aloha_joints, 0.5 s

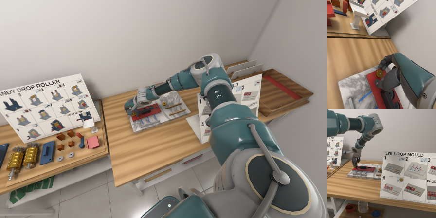R joints 83 40 -122 80 62 -20 39, 623 -160 54, 0 -1 -100, 89 45 0, 38, tips 15 20 125, 24 73 125, 7 73 125, -10 40 66, -22 39 60. Torso joints 835. Base. Head -34 51. Camera 117 -47 700, 52 -35 -78, -56 -83 0
[1.455, 0.699, -2.135, 1.403, 1.074, -0.342, 0.688, 0.40, 0.015, 0.020, 0.125, 0.024, 0.073, 0.125, 0.007, 0.073, 0.125, -0.010, 0.040, 0.066, -0.022, 0.039, 0.060, 0.835, 0.000, 0.000, 0.000, -0.595, 0.889]

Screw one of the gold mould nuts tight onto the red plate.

[1.346, 0.724, -1.944, 1.281, 1.787, -0.403, -0.374, 0.40, 0.015, 0.019, 0.124, 0.024, 0.073, 0.125, 0.007, 0.074, 0.125, -0.010, 0.041, 0.065, -0.021, 0.039, 0.060, 0.835, 0.000, 0.000, -0.001, -0.595, 0.889]
